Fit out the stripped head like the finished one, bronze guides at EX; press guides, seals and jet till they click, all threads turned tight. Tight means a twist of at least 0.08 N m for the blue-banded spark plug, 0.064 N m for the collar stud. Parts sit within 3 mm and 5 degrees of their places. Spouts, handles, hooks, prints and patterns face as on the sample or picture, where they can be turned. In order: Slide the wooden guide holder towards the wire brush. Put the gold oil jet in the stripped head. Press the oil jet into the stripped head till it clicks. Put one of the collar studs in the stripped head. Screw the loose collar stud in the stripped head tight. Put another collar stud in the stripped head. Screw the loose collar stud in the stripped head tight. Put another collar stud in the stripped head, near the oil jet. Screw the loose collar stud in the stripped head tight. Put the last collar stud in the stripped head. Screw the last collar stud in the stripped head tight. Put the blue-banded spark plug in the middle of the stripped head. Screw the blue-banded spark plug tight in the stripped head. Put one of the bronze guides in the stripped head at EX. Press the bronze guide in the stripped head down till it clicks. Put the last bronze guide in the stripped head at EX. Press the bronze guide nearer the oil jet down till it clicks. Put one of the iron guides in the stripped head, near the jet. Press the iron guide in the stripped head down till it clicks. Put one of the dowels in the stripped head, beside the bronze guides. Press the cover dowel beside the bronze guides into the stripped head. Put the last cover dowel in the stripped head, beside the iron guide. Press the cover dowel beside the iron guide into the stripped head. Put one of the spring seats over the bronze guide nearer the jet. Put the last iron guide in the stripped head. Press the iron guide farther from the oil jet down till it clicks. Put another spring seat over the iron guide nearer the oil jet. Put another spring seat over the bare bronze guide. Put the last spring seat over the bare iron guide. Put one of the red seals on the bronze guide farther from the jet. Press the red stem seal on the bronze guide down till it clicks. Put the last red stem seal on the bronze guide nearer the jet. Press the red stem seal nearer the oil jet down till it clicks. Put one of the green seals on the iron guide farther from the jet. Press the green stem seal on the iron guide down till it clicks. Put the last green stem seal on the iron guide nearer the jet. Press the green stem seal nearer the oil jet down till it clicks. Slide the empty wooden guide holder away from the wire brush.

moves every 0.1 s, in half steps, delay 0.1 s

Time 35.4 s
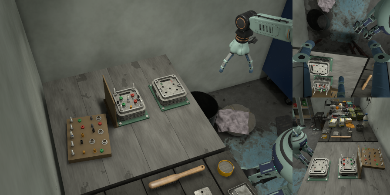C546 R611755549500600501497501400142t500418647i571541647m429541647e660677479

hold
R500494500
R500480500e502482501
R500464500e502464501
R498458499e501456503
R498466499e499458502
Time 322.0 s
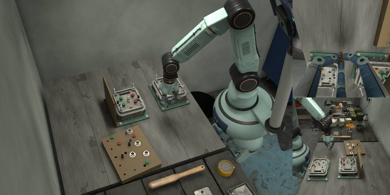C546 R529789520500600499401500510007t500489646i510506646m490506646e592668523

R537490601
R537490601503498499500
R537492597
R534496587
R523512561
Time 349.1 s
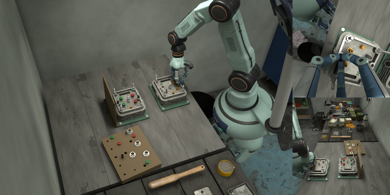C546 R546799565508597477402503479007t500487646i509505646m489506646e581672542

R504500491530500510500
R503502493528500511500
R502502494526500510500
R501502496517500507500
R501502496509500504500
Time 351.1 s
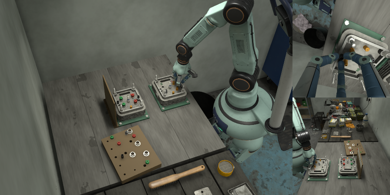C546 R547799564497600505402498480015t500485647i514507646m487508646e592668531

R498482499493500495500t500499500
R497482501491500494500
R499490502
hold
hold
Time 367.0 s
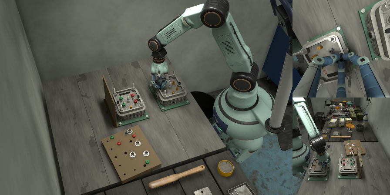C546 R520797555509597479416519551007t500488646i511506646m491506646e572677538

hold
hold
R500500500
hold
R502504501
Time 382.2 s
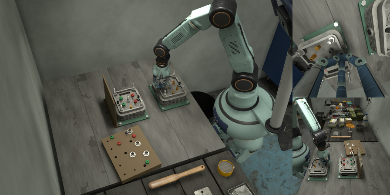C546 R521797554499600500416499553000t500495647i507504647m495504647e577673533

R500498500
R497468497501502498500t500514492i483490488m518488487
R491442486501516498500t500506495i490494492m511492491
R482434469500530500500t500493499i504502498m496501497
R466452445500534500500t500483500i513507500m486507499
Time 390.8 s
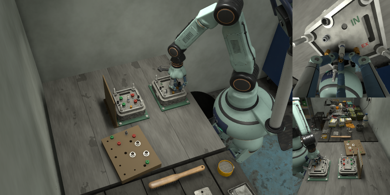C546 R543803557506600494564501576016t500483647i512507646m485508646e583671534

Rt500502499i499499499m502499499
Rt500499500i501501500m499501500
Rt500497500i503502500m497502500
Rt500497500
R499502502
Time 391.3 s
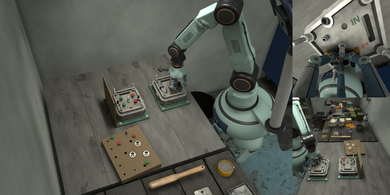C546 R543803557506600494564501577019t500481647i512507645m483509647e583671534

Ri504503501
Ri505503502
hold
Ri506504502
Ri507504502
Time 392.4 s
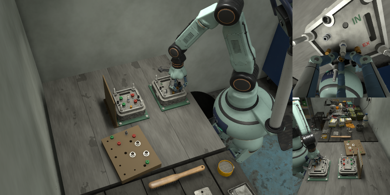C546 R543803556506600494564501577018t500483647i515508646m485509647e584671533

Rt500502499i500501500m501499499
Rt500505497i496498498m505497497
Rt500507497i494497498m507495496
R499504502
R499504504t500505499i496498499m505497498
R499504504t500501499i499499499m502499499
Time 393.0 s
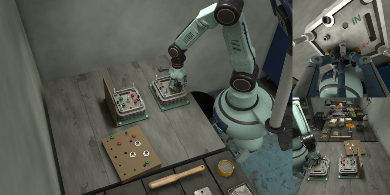C546 R543803556506600494564501577016t500484647i514508645m486509646e584671533

Rt500499500i502501500m499501500
Rt500497500i504502500m498502500
Rt500498500
hold
hold
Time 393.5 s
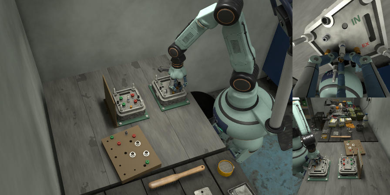C546 R543803556506600494564501576019t500481647i512507644m484510646e583671534

Ri505502502
Ri506503502
Ri507503502
Ri508503502
Ri508504502m499502500
R500502500i509504502
R503504499t500506500i507504503m503498501
Ri505503503m502497501
Rt500506500i504503502m502497501
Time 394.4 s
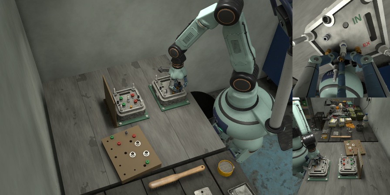C546 R544803556506600494564501576018t500483647i515508645m486510646e584671533

R499504502t500503499i502502502m500498500
Rt500506497i498499500m505496497
Rt500507496i496498498m507494495
hold
R499504504m506495496
R498504506t500505498i498498499m505496498
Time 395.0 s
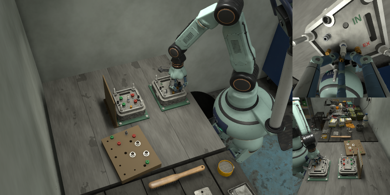C546 R543803556506600494564501577016t500484647i514508645m487509646e584671533

R498504506t500502500i499500500m502499500
Rt500499500i502501500m500501500
Rt500497500i504502501m498502500
hold
Ri505502501
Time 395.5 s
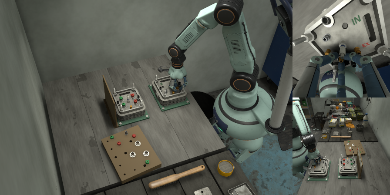C546 R543803556506600494564501577018t500482647i513508644m485510647e583671534

Ri506503501
hold
Ri508504502m499502500
hold
Ri509505502
Ri510505502
Ri511505503
Ri512506503m498502501
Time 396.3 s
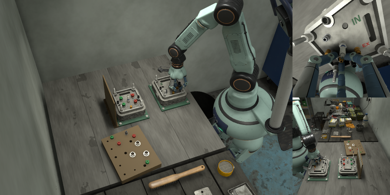C546 R543803556506600494564501576019t500481647i513508643m485510646e583671534

R501502503
Rt500506499i511506504m501498501
R501504503i507504503m502497501
Rt500506500i505504503
Rt500502499i503503502m500498500
R499504504t500505497i499500500m504496497
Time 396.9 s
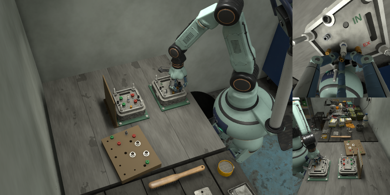C546 R544803556506600494564501577017t500484647i515508644m486510647e584671533

Rt500506496i497499499m506495496
hold
R498504506
R495504507t500504498i499499499m504497498
Rt500502500i500500499m502499500
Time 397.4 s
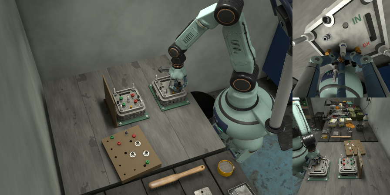C546 R543803556506600494564501577016t500484646i514508644m486509646e583671534

Rt500499500i502501500m500501500
Rt500498500i504502501m499502500
R499504504
Ri504502501
Ri505502501
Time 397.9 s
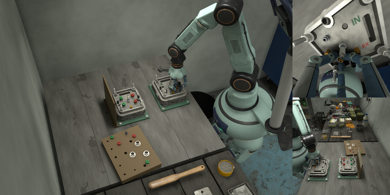C546 R543803556506600494564501576018t500482647i512508644m484510647e583671534

Ri506502501
Ri507503501m500501499
Ri508503502
Ri509503502
Ri509504502
Ri510504502m500501500
Ri511504503m500501501
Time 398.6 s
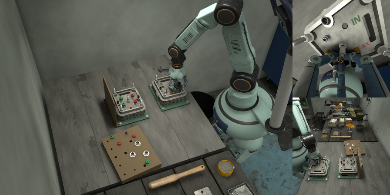C546 R543803556506600495565501576019t500481647i513507643m484510645e583671534

R499502504505496504500i511505503
R500500504511490511500t500500499i512505503m500501501
R499498504507490509500i512505503
R498500506502496505500i512505503m499503501
Rm499503501
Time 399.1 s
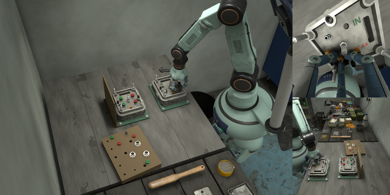C546 R543803556500600500561500580020t500481646i516509644m485509646e586670532

Ri511505503
Rt500500501m499504501
R499498504i508504505m498502502
R499472504i503502504m498501501
R497442503i502502502m499499500
R495420496i496499500m499499500
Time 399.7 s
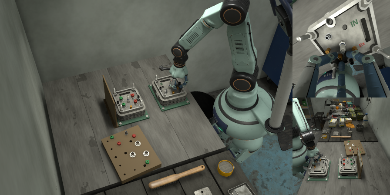C546 R543798557500600500561500579025t500481647i521511648m484511647e589669531

R491414490i497499499m500499500
R474436474501496498500
R454468454499492497500
R437490438498490499500
R431502429500486500500
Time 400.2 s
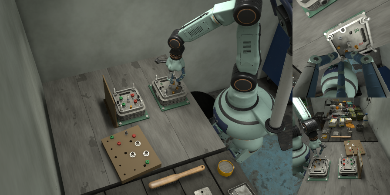C546 R535782549500600500558500582022t500481647i517510647m484509647e600666526

R427504423500484500500
R427504423497484501500
R425506423497484501500
R425506423497484501500
R425508423499482502500
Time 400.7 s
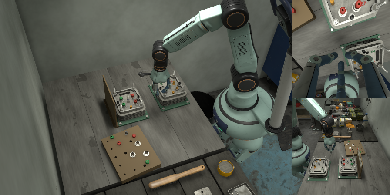C546 R515783528501600500545499589022t500481647i517510647m484509647e587669525

R425508425499482502500
R426510425497484501500
R426512425497484501500
R427514423499484502500
R427516423499484502500
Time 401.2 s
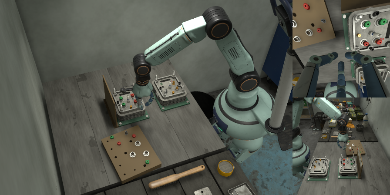C546 R495785507500600500530500595022t500481647i517510647m484509647e570678519

R428524426498488499500
R431534431498490499500
R446552446499494502500
R465570464
R483566483
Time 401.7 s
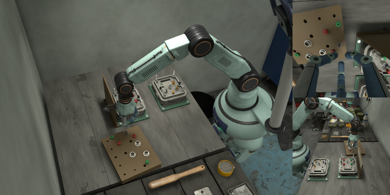C546 R478795489501600501521499598022t500481647i517510647m484509647e553693511

R495552496
R500528500
hold
hold
hold
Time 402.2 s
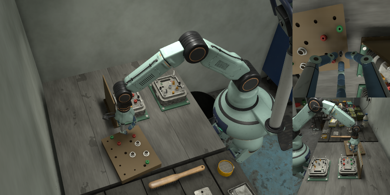C546 R476805488500600500521500598022t500481647i517510647m484509647e548699508

R502514501
R503530499
R503530499
R500522500
R500514500
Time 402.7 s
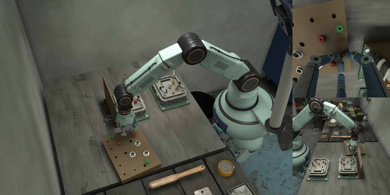C546 R477810488500600500521500598022t500481647i517510647m484509647e547701508

hold
hold
Rt500506500i496498500m505497500
hold
Rt500506500i496497500m505497500
Rt500506500i496497500m505497500
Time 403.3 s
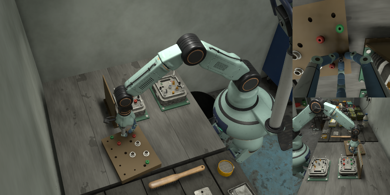C546 R477811488500600500521500598016t500485647i515509647m487508647e547701508

Rt500506500i496497500m505497500
Rt500500499i495498500m501499500
Rt500503498i498499499m503498498
Rt500507496i494497496m508496495
Rt500509496i492496495m510495494
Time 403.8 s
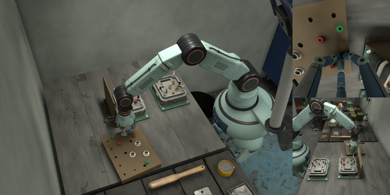C546 R477811488500600500521500598009t500488647i511506648m489506648e547701508

hold
Ri492495496
Rt500507497
hold
hold
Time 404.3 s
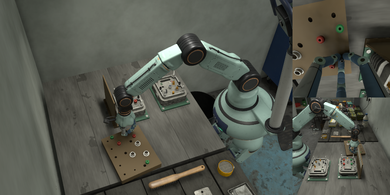C546 R477811488500600500521500598007t500490647i511506647m490506647e547701508

R500484500
R500464500
R500444500
R501432503
R510426517
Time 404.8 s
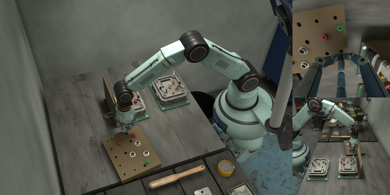C546 R477802488500600500521500598007t500490647i512506647m490506647e549698509

R523426535
R537436558500496500500
R548450575500492500500
R553462584501488498500
R554468586501484498500t500508496i490494494m510494495
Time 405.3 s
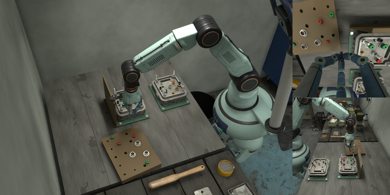C546 R486785502499600500517500599007t500490647i512506647m490506647e561685516

R556470587501482498500t500509496i489494494m511493494
R556474587501482498500i488493493
R558482588500482500500
R557490590500482500500m512493493
R557500590501482498500t500509495
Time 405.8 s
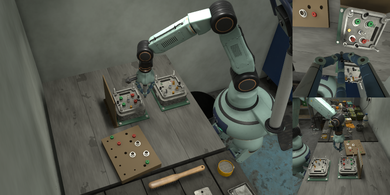C546 R502778526499600499500501600007t500490647i511506646m490505647e576674524

R558510588501482498500
R556518587503482499500
R556522587503482499500
R555524584500482500500
R550526578500482500500
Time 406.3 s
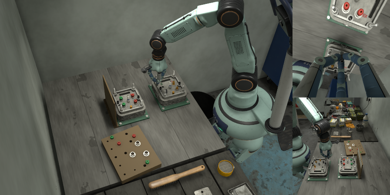C546 R517782551500600499483501598007t500490647i511506646m490505647e585670529

R537538558503486499500
R522550532503490499500
R507552514
R502544505t500507496i490494494m510494494
R502526501t500506497i491495495m509495495
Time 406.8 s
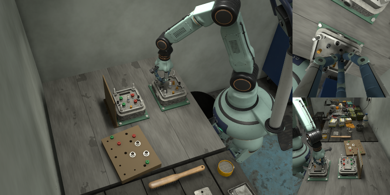C546 R524794562500600500473500596007t500490647i511506646m490505647e581672534

R501508498i492495495
hold
hold
R501502498502500501500
R501504496505500504500
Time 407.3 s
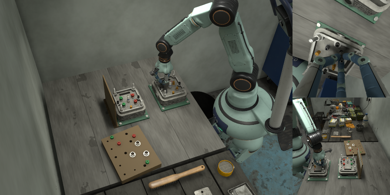C546 R524796562500600500473500596007t500490647i511506646m490505647e579673534

R501504498
R501504498
R500506500
R500506500
hold
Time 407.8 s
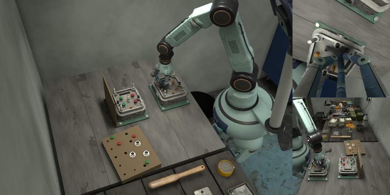C546 R525798561498600502473497596007t500490647i511506646m490505647e579672534

hold
hold
R500510500t500509496i489493494m512494494
R500518500i488493493m513494493
R500518500
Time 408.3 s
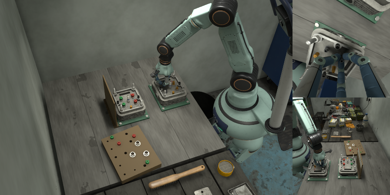C546 R525799561498600502473497596007t500490647i511506646m490505647e579673534

R500512500m512493493
R500510500
R500508500t500507497i491495495m509495495
Rt500502499i497498499m503498499
R500502500t500499500i501501500m499501500
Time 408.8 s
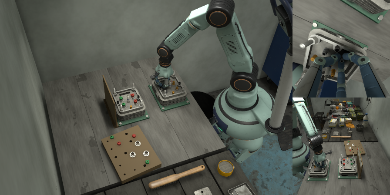C546 R525802561498600502473497596007t500490647i512506646m490506647e576674535

Rt500497500i503502500m497502500
Rt500496500i504502500m496502500
Rm497502500
Rt500497500i501501500
Ri499500500
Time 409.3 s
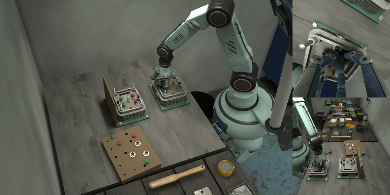C546 R525803561498600502473497596016t500485647i516508647m486508647e576674535

R500498500
R500488500m500500499
R500476500498500499500
R497474501497500497500
R495478502497498497500
R497488503
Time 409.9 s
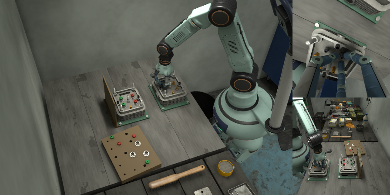C546 R524799561499600501473499596016t500484647i514508646m486508646e578673535

R499496502498500499500
R500498500
Rt500506499i496498500m504498500
hold
Rt500506500i496498500m504498500
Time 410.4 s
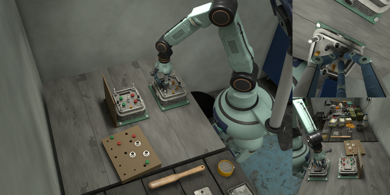C546 R524797562500600500473500596015t500485647i514508647m487508646e579673535

Rt500505500i495498500m504497500
Rt500504500i496498500m504497500
Rt500505500i495497500m504497500
R500502500i495497500m504497500
R500504500t500502499i498498499m502499499
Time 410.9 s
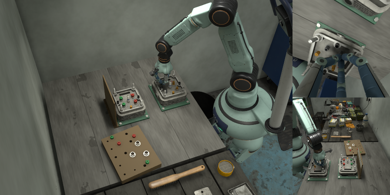C546 R524797562500600500473500596001t500493647i508505647m492505647e579673535

R500508500t500505497i494496496m506496496
R500512500t500506497i494496496m507496496
R500514500m506496497
R500518500t500506497i492495496m508496496
R500524500t500507497i491494495m509495495
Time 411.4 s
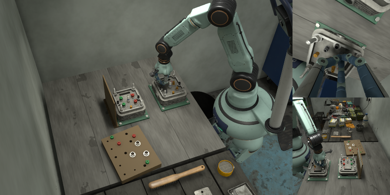C546 R524798562500600500473500596000t500495646i506504646m494504646e578673535

R500526500i489494494m511494494
R500530500t500508496i489493493
R500532500t500509496i488492493m512492493
Rt500510495i487492492m513492492
Rt500511495i486491492m514491492
Rt500512494i485491490m515491490
R499526502i484490490m516490490
R499500502t500513493i484489489m517489489
R498468499
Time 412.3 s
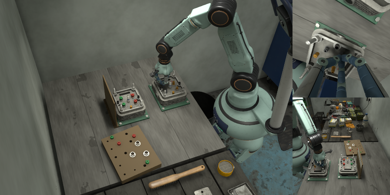C546 R524799562499600500473500596000t500496646i505504646m494505646e577674535

R497436492
R494426478t500513493i485490489
R481450449500502500500t500506496i492494493m509493493
R468478423t500492499i505501498m496501498
R464496408501502498500t500483500i514507500m487507500
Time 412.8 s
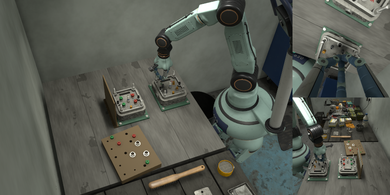C546 R522786556500600500473500596000t500495647i506504647m494504647e585670531

R464504402500504500500t500484501i514508501m486508501
R464508402500506500500t500489501
R464510402498506499500
R463514403497504501500m498501500
R463518403497504501500
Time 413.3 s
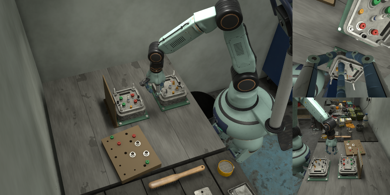C546 R512786529501600501477499597030t500477647i520511647m480511647e581672525

R463524403497504501500
R463528405499506502500
R464530406
R464532406498504499500
R464534406498506499500
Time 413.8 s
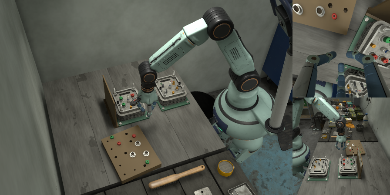C546 R502793503500600501481499598031t500477647i520512647m480512647e570678517

R465534409
R467536411499504502500
R469538416499504502500
R477538439497504501500
R486532464
